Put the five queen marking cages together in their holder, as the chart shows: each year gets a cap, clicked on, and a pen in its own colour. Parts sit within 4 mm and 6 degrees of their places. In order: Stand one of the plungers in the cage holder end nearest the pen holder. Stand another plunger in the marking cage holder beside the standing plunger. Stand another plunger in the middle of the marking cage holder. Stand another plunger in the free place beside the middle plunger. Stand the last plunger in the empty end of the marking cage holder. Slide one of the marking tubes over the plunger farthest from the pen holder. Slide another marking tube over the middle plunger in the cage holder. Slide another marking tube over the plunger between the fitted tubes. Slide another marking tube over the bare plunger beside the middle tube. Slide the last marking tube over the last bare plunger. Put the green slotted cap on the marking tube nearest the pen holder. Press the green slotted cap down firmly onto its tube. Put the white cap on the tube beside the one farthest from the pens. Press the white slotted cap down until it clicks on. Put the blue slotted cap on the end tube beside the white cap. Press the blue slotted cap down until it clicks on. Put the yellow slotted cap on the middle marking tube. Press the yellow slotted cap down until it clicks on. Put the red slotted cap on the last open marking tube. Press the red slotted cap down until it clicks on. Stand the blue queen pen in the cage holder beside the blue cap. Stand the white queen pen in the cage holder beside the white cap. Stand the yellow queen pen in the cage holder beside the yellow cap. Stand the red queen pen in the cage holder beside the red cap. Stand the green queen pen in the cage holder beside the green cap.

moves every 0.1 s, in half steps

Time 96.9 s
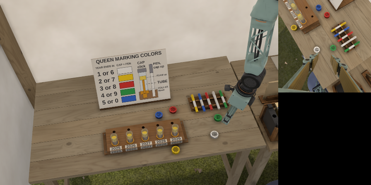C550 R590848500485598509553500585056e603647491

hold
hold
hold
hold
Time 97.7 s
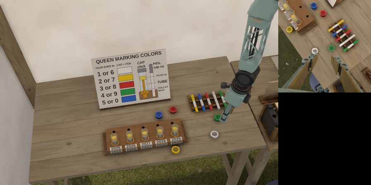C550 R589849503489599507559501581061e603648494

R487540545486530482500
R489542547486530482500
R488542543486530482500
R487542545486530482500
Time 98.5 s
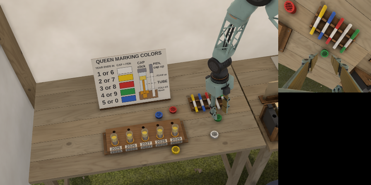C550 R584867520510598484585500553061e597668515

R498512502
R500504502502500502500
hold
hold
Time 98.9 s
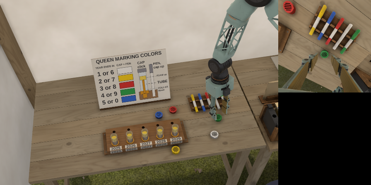C550 R584868520509598485585500553061e597670516

R498510498
R497520496
R497528496
R500530500
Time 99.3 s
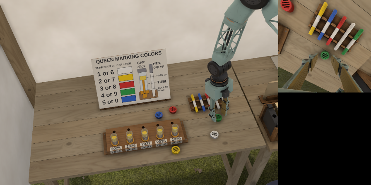C550 R584872519509598485585500553061e595673516

R500524502
R500516500500500500460
R500508498500500500460
R500504500500500500461
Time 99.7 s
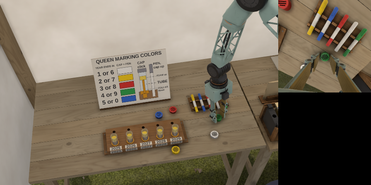C550 R584875519510598485585500553042e593676518

hold
hold
hold
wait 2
R498488498
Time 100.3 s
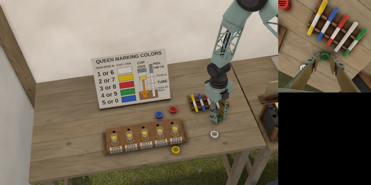C550 R584875519509598485585500553041e593676518

R493474495
R471462485500496500500
R444460472500492500500
R419456463500486500500
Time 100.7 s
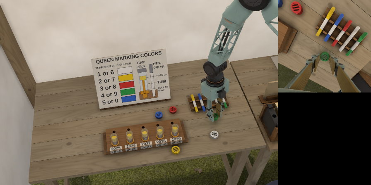C550 R576868516510598486583500556041e593671512

R410454459500482500500
R408454457500480500500
R406456458498480500500
R406456458498480500500
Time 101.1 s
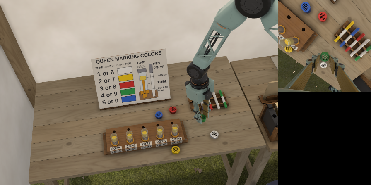C550 R556858507513598488574499568041e586666496

R408458457496480503500
R407458455496480503500
R406458458498480502500
R406462458498480502500
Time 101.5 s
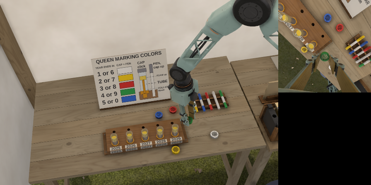C550 R537849498515598490563499578041e581665484

R410468459498482502500
R424484466498488502500
R442498473498494502500
R466512484
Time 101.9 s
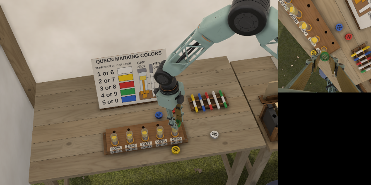C550 R523846492516598491556499583041e576667476

R487518494
R498514500499500504500
R500506502
hold
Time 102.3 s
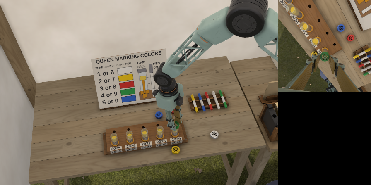C550 R522848491514598490556500583041e574669476

hold
R500506500
R498512498
R498518498
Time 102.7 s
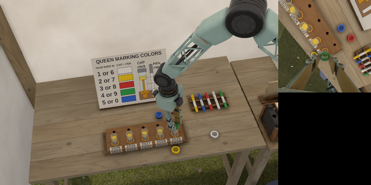C550 R521850491515598490556500583041e574670476

R500520500
R500516500
R500510500500500500510
hold
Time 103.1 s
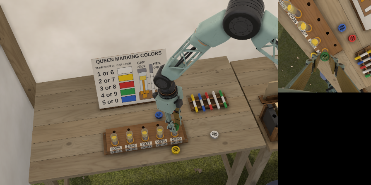C550 R522852491515598490556500583041e572672477

hold
hold
R500496500
R500484500
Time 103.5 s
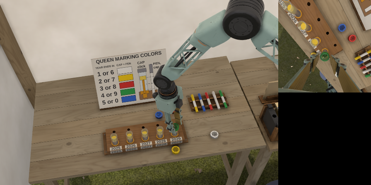C550 R522852491515598490556500583051e572672477

R502470500
R509474496
R515488491
R513498491
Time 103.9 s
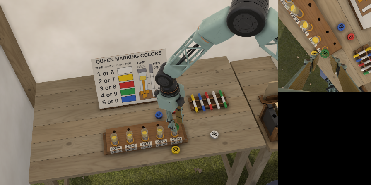C550 R523848490515598490556500583051e575668475

hold
hold
R500502500500500500463
hold
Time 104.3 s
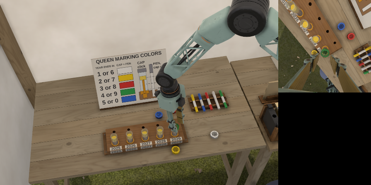C550 R524848490515598490556500583051e575668475

R500500500
hold
hold
hold
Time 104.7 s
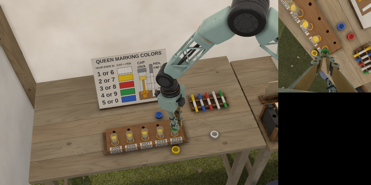C550 R524848490515598490556500583014e575668475

hold
R500506500
R500514500
R500518500
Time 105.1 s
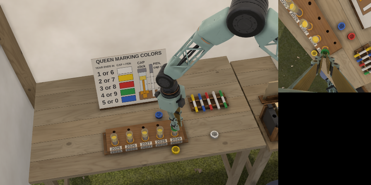C550 R524849490515598490556500583014e574669475

R500516500
R500518500
R500522500
hold
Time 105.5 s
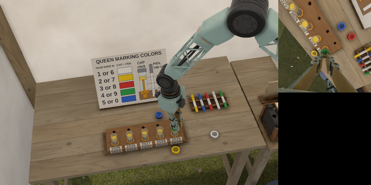C550 R524850490514599491556500583014e574669475

hold
R500508500498500498540
R502494500498500498540
R510480500500500500540
R525470501502500502536
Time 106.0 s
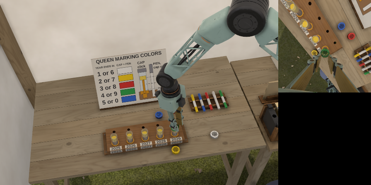C550 R524848490514598490556500583040e576667475

R552486504505496507500
R578512505509492513500
R597532505511490516500
R603536504512490518500
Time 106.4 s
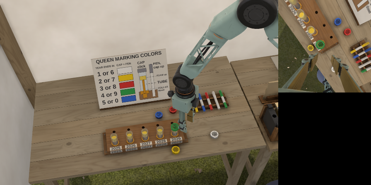C550 R539849491506600496552500585062e582659475

R605542506510492518500
R605544506510492518500
R601546506510492518500
R596546503509492516500
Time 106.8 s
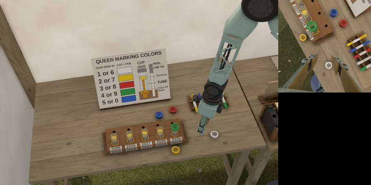C550 R561858492491600504547501588062e586657481

R582544500507494513500
R565540508507498507500
R539532502
R516526501
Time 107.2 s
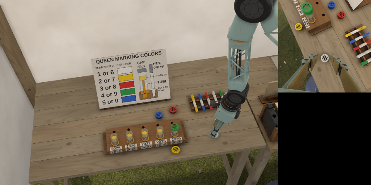C550 R574866492483598508544501590062e583665489

R502514502
hold
R500500500
hold
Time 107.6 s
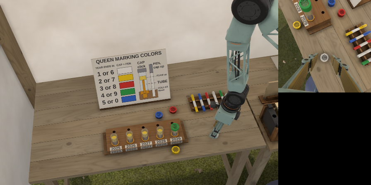C550 R575868492484598508544500590062e582667489

R500502500
R500510500
R500518500
R498528500
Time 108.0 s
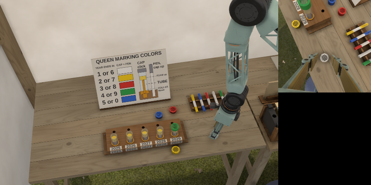C550 R575871492485599508545500590061e580669489

R498530500
R500526500
R500516500500500502460
R500508500500500502460
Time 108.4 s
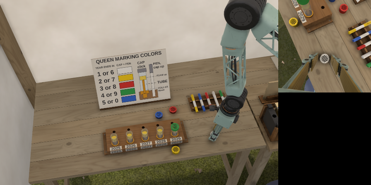C550 R575875492484598508545500590054e577674491

R500504500500500500460
hold
hold
hold
hold
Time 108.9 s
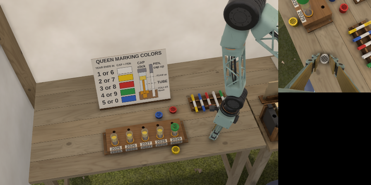C550 R575875492484598508545500590041e577675491

R500486500
R500466500
R494434499
R481410498500498500500
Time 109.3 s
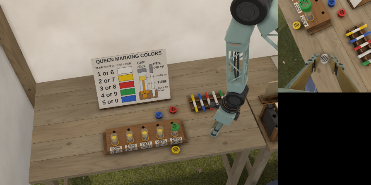C550 R574866492484598508544500590041e581668489

R458402496500496498500
R436408494500494498500
R413428493498492498500
R398448492498490500500
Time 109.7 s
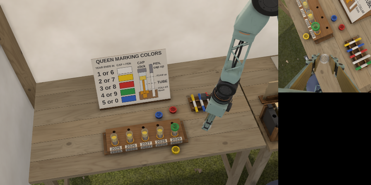C550 R560849491485599507540500592041e592650478

R386470492500490502500
R382482491500490502500
R381488487501492504500
R381490487501492504500
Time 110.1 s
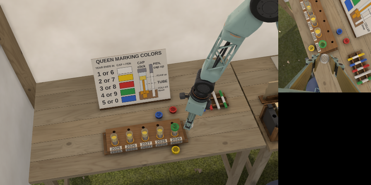C550 R539845490486599506535499594041e589650471

R381492485499492504500
R381492487499492504500
R382490489499492506500
R384490488501494506500
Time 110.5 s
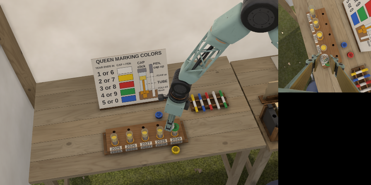C550 R511843487486599505529500596041e582656467

R382490489501494506500
R382492489501494506500
R382494489499494506500
R382496489499494506500
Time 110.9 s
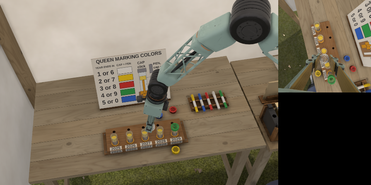C550 R487841485485599504525500597041e573665463

R382500489
R388508490501496504500
R407522492501496506500
R427534494
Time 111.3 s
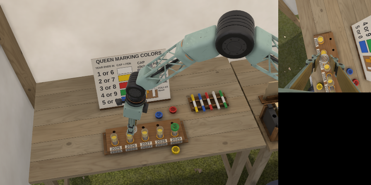C550 R465843484486599504523500597041e564678461

R460536496500498508500
R485528499
R500516502
R502508502500500502500
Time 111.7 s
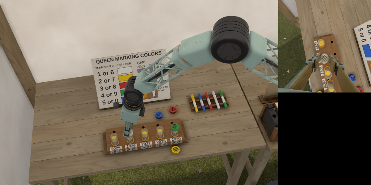C550 R462848483483598503522500598041e560684461

hold
hold
hold
hold
R500506500
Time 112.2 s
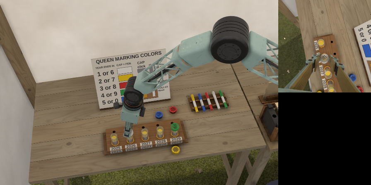C550 R462848483483598504522500598041e560684461

R502512502
R500516502
R500516500
R500514500
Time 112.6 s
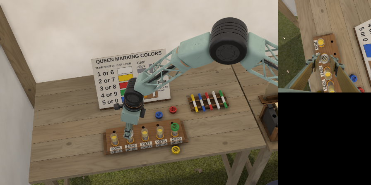C550 R462851483483599504522500598041e559686462

R500510500500500500510
R500504500
hold
hold
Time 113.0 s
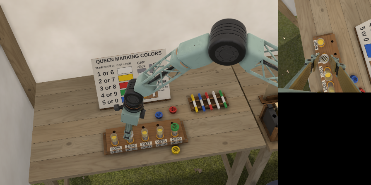C550 R462852483483599504522500598051e559687462

R502498500
R502484500
R498470500
R488472502
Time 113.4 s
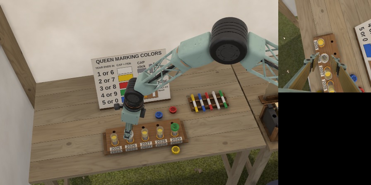C550 R462851483483598504522500598051e560685462

R480486504
R484500503
hold
hold
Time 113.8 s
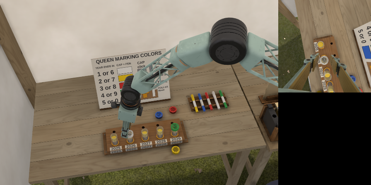C550 R459848484484599504522500598051e559686462

R500500500500500502463
hold
hold
hold
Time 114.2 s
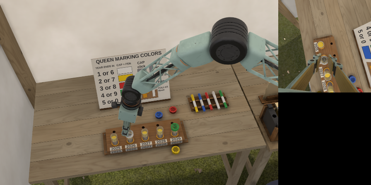C550 R459848484483598504522500598024e560685462

hold
hold
R500502500
R500508500
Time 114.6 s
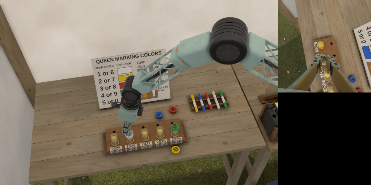C550 R459848484483598504522500598014e560685462

R500514500
R500516500
R500516500
R500518500
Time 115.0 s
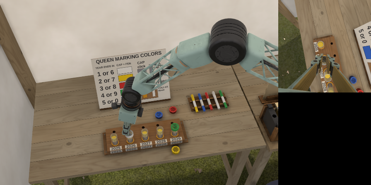C550 R459850484483598504522500598014e559687462

R500520500
R500522500
hold
hold
R500504500500500500540
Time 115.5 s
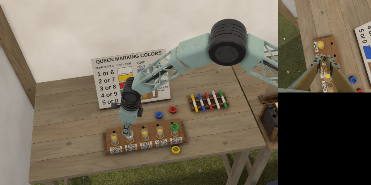C550 R459850484483598504522500598014e559687462

R500490502500500500540
R508474509500502500540
R520466520500506500540
R539484541498516498537
